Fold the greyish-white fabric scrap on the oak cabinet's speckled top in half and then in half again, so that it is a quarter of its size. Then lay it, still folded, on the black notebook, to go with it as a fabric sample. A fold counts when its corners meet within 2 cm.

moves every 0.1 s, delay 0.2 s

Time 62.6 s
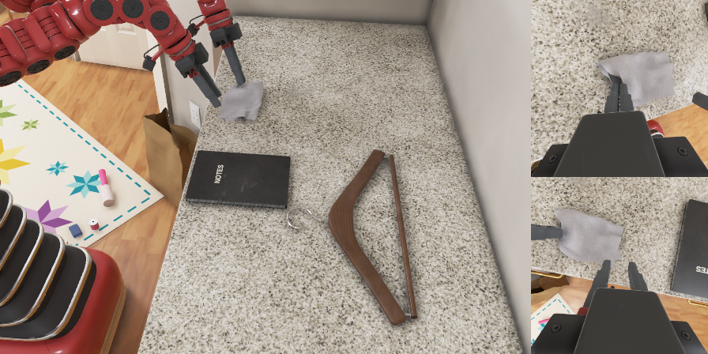C545 R475673494546589501504499400028e397621476 L487681525534588467476474407001e415628543

R501525503
R500518501
R499511501
R498505502501499499488
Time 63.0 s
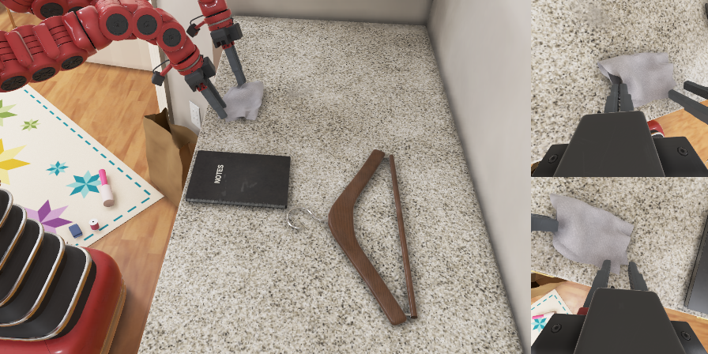C545 R477684496545589504512499401028e401624472 L487681525534588467476474407001e415628543

R498501504
R498501505500499500483
R498501505500500500500
R498501505500500500495
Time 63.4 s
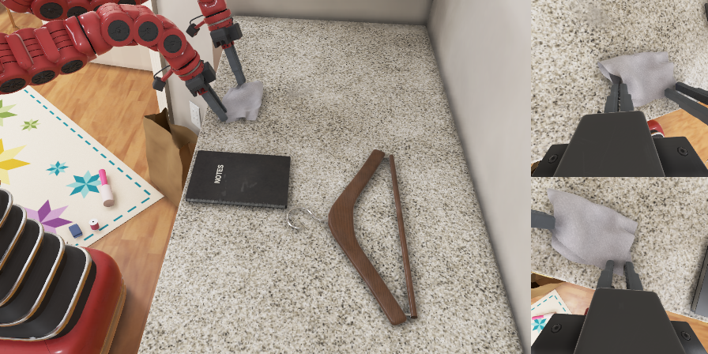C545 R477686497545589506513500401016e401625472 L487681525534588467476474407001e415628543

R498501505
R498500504
Re506495497
hold
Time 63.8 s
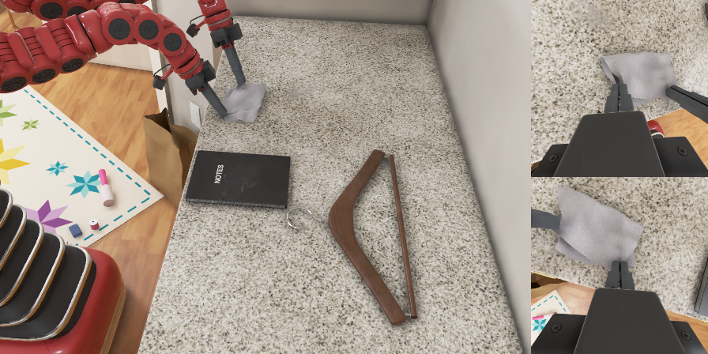C545 R477686498545589506512500401001e401625473 L487681525534588467475474407001e415628543

R499500501
hold
hold
hold
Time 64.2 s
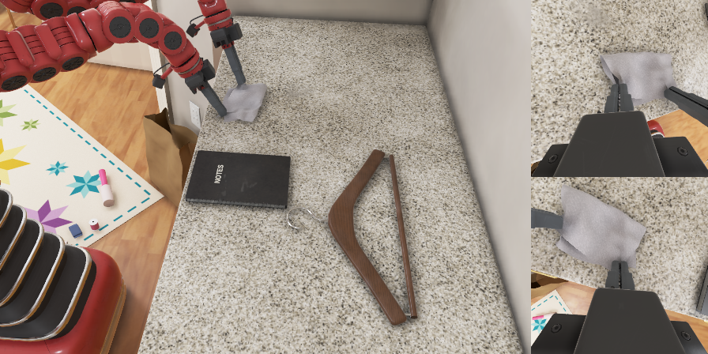C545 R477686499545589506513500401001e401624472 L487681525534588467476474407001e415628543

R500493500 L500492499
R501484499500499499500 L501485499501499500500
R505470498501498499500 L503474499501498499500
R507460497501497498500 L505466498502497499500
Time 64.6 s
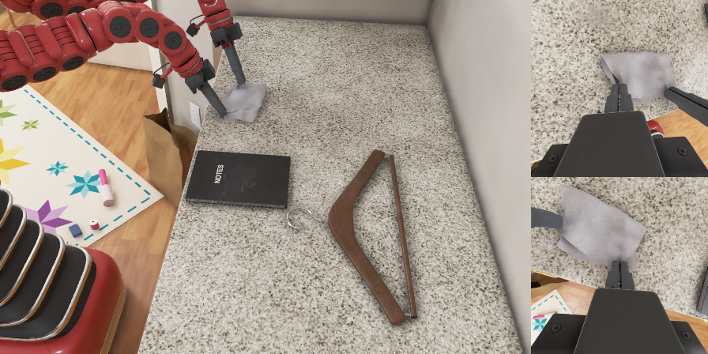C545 R477686499545589506513500401001e401624472 L487680525534588467476474407001e415628543

R510454496501497498500 L508461498502497499500
R512453494500497498500 L511458497502497499500
R517452494500497498500 L516458497502497499500
R521452493500497498500 L520458497503497498500
